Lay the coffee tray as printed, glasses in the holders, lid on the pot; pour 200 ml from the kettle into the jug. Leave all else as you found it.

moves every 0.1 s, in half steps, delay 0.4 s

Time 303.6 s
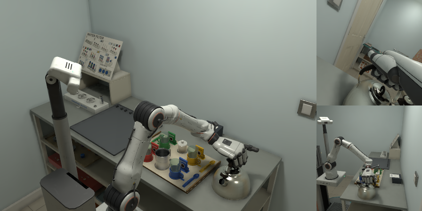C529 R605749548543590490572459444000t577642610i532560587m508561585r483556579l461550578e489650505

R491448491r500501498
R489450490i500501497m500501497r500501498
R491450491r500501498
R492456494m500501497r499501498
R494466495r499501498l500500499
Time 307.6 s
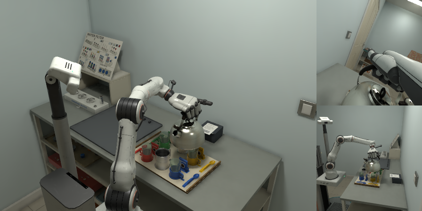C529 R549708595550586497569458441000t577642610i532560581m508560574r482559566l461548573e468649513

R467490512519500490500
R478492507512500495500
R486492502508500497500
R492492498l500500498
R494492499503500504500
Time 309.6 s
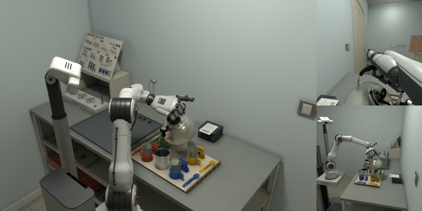C529 R536706603569570520559461430000t577642610i532560582m508560574r482558566l461548571e463647511

R497488489504500500500
R497490489504500500500
R496490491504500500500
R493490492504500500500
R493490492504500500500
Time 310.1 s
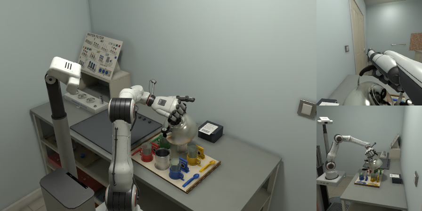C529 R536704601572566523558462427000t577642610i532560582m508560574r482558566l461548572e462647508

R496490491504500500500l500501499
R497490489505502498500
R494492490504502500500
R493492492504500500500
R496490491504500500500
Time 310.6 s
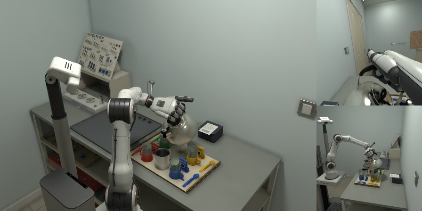C529 R535703600574562526557463426000t577642610i532560582m508560574r482558566l461548571e462646507

R497490489504500500500
R496492491504500502500
R497494494504500502500
R496492495
hold
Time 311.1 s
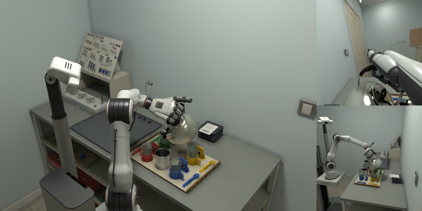C529 R534703599576558528555464424000t577642610i532560582m508560574r482558565l461548571e461645505

hold
R500494496
hold
hold
R498492495501500503500
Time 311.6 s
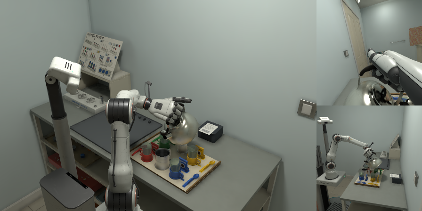C529 R534702598577557529554465424000t577642610i532560582m508560574r482558565l461548571e461645505

hold
hold
hold
Rl499500499
hold
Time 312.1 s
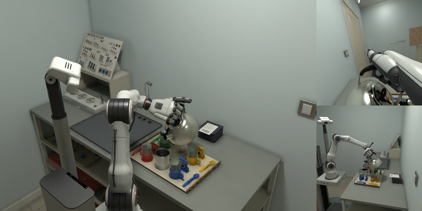C529 R534702598577557529554465424000t577642610i532560582m508560574r482558565l461548571e461645505

hold
hold
hold
R498492495501500503500l500501499
R499492493
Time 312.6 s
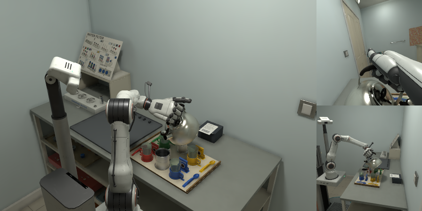C529 R534702598577557529554465424000t577642610i532560582m508560574r482558565l461548571e461645505

R498492495504500502500i501502498
R499490493504500500500
R498490490504500500500
R498490490504500500500
R496490491504500500500
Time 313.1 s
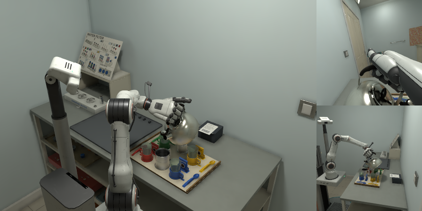C529 R534702598577556530554465424000t577642610i532560582m508560574r483558565l461548570e461645505

R495490493506500501500
R494492490505500498500
R495492488505502498500
R495494488504502500500
R496492491504500500500
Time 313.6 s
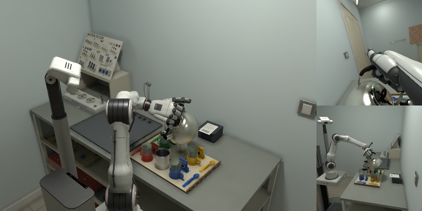C529 R534701597579553532553466422000t577642610i532560582m508560574r483558565l461548570e461645503

R494494490507500499500
R495492488507500499500
R495494488505500498500
R496494491504500500500l500500498
R495494493504500500500
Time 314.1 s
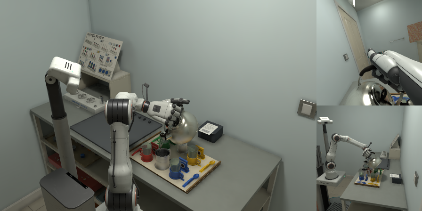C529 R532701596581548534552468421000t577642610i532560582m508560574r483558565l461548570e461644502

R495492493504500500500
hold
R498494495504500502500
hold
hold
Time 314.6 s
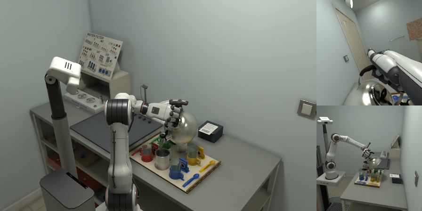C529 R531701594582544536551469420000t577642610i532560582m508560574r483558565l461548570e460644501

hold
R498494495
hold
hold
R500494496
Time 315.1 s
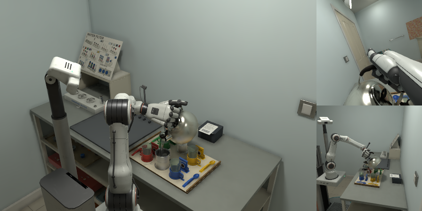C529 R531700594583543536551470419000t577642610i532560582m508560574r483558565l461548570e460644501

hold
hold
hold
hold
hold
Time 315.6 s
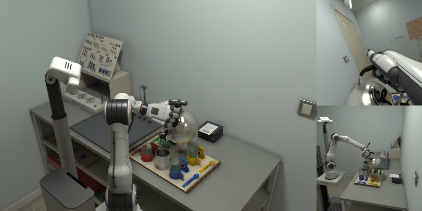C529 R531700594583543536551470419000t577642610i532560582m508560574r483558565l461548570e460644501

hold
hold
hold
hold
hold
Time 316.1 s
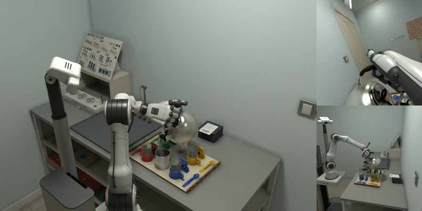C529 R531700594583543536551470419000t577642610i532560582m508560574r483558565l461548570e460644501

hold
hold
hold
hold
hold
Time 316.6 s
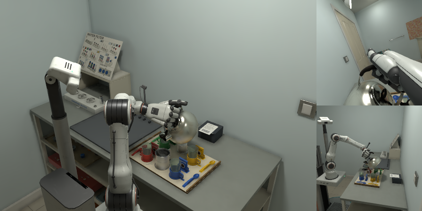C529 R531700594583543536551470419000t577642610i532560582m508560574r483558565l461548570e460644501

hold
hold
hold
hold
hold
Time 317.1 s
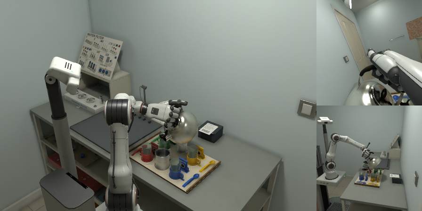C529 R531700594583543536551470419000t577642610i532560582m508560574r483558565l461548570e460644501

hold
hold
hold
hold
hold
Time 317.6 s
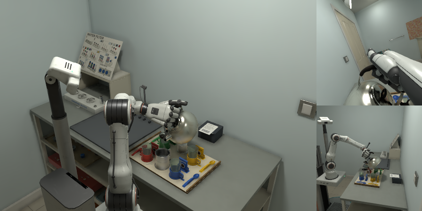C529 R531700594583543536551470419000t577642610i532560582m508560574r483558565l461548570e460644501

hold
hold
hold
hold
hold
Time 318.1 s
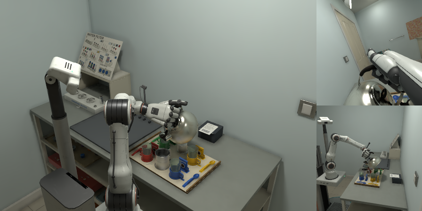C529 R531700594583543536551470419000t577642610i532560582m508560574r483558565l461548570e460644501

hold
hold
hold
hold
hold
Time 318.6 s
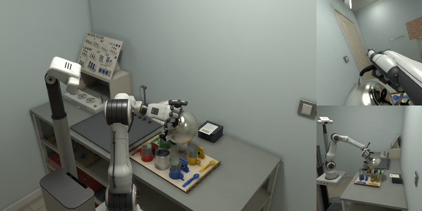C529 R531700594583543536551470419000t577642610i532560582m508560574r483558565l461548570e460644501

hold
hold
hold
R500494496
hold
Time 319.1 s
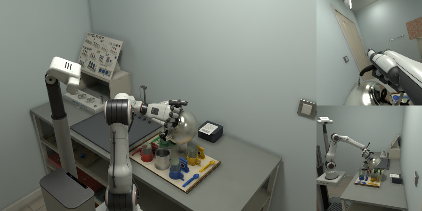C529 R531700594583543536551470419000t577642610i532560582m508560574r483558565l461548570e460644501

R501494494
R501494494502500501500
R503494495
R504494493
hold
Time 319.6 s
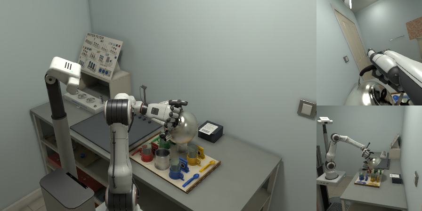C529 R531700594583543536551470419000t577642610i532560582m508560574r483558565l461548570e460644501

R501492494
hold
R500494496
R500494496
hold
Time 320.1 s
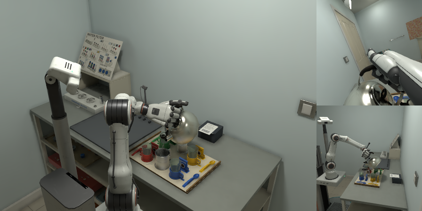C529 R532700593583543536551470419000t577642610i532560582m508560574r483558565l461548570e460644500

R500494496
hold
hold
hold
hold
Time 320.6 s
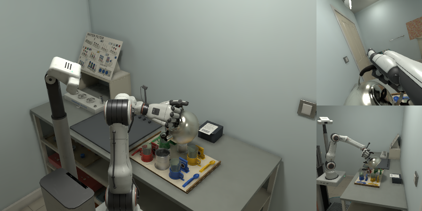C529 R532700593583543536551470419000t577642610i532560582m508560574r483558565l461548570e460644500

hold
hold
hold
hold
R501494498
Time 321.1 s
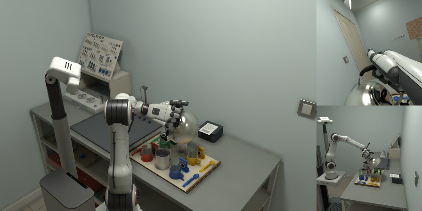C529 R532700593583543536551470419000t577642610i532560582m508560574r483558565l461548570e460644500

R504494502497500505500
R508496506494500511500
R515498510490500515500
R520498513484500519500
R525500513480500521500
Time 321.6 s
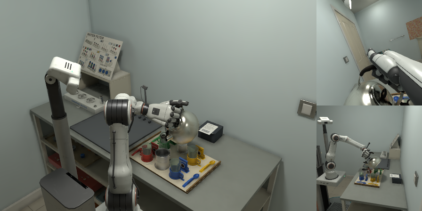C529 R533700593583543536551470419000t577642610i532560582m508560574r483558565l461548570e461644501

R528502510478498525500
R537502503476498528500
R540500496475498530500
R545500487474498529500
R549502480474498529500
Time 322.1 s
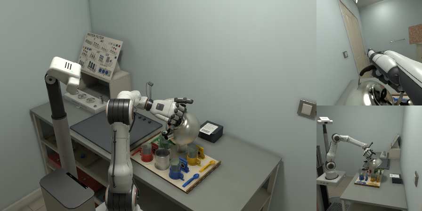C529 R539703597574562526556465425000t577642610i532560582m508560574r483558565l461548570e463645504

R553502476474498527500
R555500477479498523500
R557502473484498519500
R560502471486498513500
R565502466488496510500
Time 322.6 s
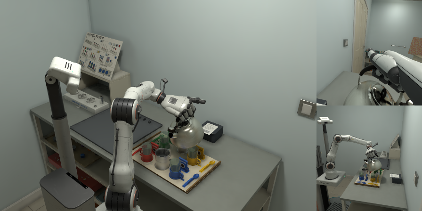C529 R550706594557581511565463433000t577642610i532560581m508560574r483558565l461548570e468646507

R569502464492496507500
R573504455493498505500
R577504448493498505500
R576504440493496505500
R573504434493496505500
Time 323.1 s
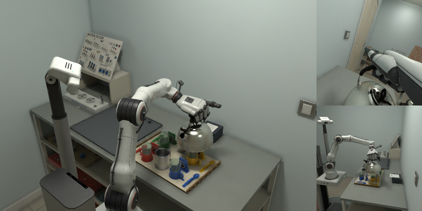C529 R566709586547588500571462440000t577642610i532560581m508560574r483558565l461547570e473647507

R565504432491498504500
R557504435492498503500
R545508440494498503500
R539510443494498503500
R530520450494498503500
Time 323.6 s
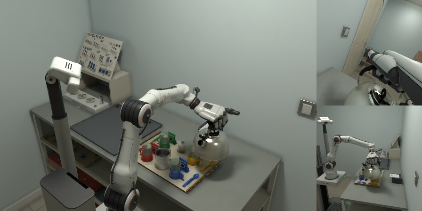C529 R587713571544590495574461445000t577642610i532560581m508560574r483558565l461547570e478646502

R525530457
R520540461496500503500
R519546465
R516552470
R512552477498500504500
